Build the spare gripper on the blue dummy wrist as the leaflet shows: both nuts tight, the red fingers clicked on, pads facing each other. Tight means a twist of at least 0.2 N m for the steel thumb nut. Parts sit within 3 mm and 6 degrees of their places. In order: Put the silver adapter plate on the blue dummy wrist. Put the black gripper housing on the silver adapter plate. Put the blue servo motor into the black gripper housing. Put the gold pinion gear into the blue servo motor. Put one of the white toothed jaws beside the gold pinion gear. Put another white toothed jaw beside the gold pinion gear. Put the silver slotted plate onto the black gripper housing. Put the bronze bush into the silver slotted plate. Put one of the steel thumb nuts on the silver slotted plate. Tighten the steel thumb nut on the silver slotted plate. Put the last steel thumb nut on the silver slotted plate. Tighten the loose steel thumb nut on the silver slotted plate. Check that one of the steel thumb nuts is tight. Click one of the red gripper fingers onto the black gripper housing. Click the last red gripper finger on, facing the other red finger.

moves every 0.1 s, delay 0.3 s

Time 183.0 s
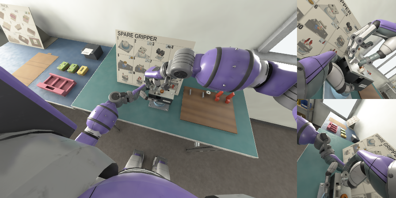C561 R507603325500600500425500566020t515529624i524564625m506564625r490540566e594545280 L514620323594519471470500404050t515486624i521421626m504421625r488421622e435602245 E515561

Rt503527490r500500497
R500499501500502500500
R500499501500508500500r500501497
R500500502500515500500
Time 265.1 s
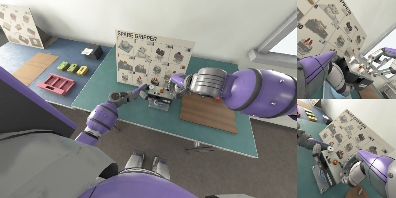C561 R533604317500600500473499596014t514532624i524563625m505558623r490543555e609549263 L514620323594519471470500404050t515486624i521422626m504421625r488421621e435602246 E515561

R500500500500487500500t500499500i500503500m500503500
R499500500499485500500m500503500
R499501499499476500500t501494500i500505500m500508501r500499504
R499500499500469500500t502504500i500496500m501504502r500497511e504480503
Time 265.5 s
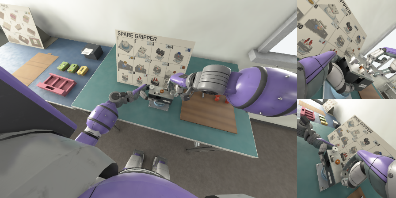C561 R533604317500600501455499589020t513528624i524565626m505561624r490543555e611547261 L514621323594519471470500404050t515486624i521422626m504421625r488421621e435602246 E515561

R500500499500477500500t502507500i500491500m501503501
R500500500500491500500t501508500i500488500r500499506
R500500500t500501500i500496500
Rt501513496i498494497m500494498r500500499
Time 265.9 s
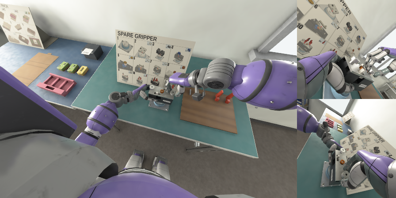C561 R532604317500600500427500568024t514527625i524566626m506568625r490540563e613542261 L514620323594519471471500404050t515486624i521422626m504421625r488421621e435602245 E515561

Rt503523491i497490495m500490496r500500497
R500500501500501500500t502517495i498493497m500494498
Rt502518494i498491497m500494498r500500497
R500499501500502500500t502520493i498489496m500492497r500500497
